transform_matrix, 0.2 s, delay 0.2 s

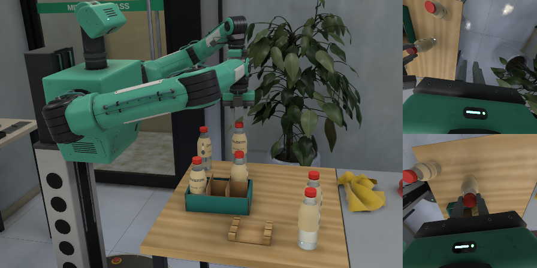R 509 165 1002, 2 -1 -100, 100 6 1, 30. L 464 384 1120, 0 0 -100, -2 100 0, 15. Base. Camera 724 -1222 1493, -23 91 -35, 97 24 -4
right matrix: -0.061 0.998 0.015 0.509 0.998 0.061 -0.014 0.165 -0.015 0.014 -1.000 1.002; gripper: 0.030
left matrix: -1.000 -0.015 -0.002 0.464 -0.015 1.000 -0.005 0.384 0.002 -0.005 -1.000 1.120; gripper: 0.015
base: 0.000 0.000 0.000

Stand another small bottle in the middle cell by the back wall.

right matrix: -0.052 0.999 0.005 0.491 0.999 0.052 -0.013 0.084 -0.013 0.004 -1.000 1.044; gripper: 0.024
left matrix: -1.000 -0.015 -0.002 0.464 -0.015 1.000 -0.004 0.384 0.002 -0.004 -1.000 1.120
